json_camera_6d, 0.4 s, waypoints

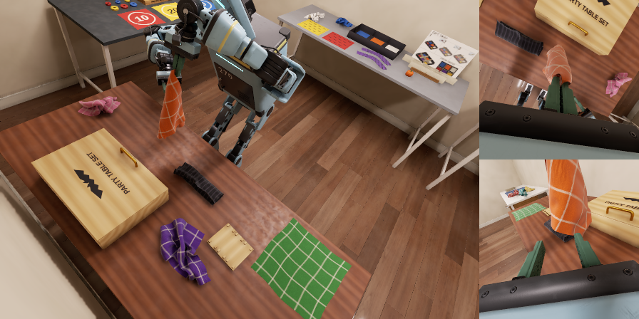R -308 -304 1196, 29 89 -36, -92 16 -35, 50. L -225 -312 918, -35 73 59, -87 -49 8, 2. Base. Camera 1005, 19 -62 -76
{"right": {"position": [-0.308, -0.304, 1.196], "rotation": [0.255, -0.431, -0.866, -0.922, 0.161, -0.351], "gripper": 0.050}, "left": {"position": [-0.225, -0.312, 0.918], "rotation": [-0.349, 0.480, -0.805, -0.868, -0.489, 0.084], "gripper": 0.002}, "base": [0.000, 0.000, 0.000]}

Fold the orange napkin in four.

{"right": {"position": [-0.308, -0.305, 1.194], "rotation": [0.255, -0.431, -0.865, -0.922, 0.161, -0.351], "gripper": 0.050}, "left": {"position": [-0.225, -0.312, 0.918], "rotation": [-0.333, 0.487, -0.807, -0.875, -0.478, 0.073], "gripper": 0.000}, "base": [0.000, 0.000, 0.000]}
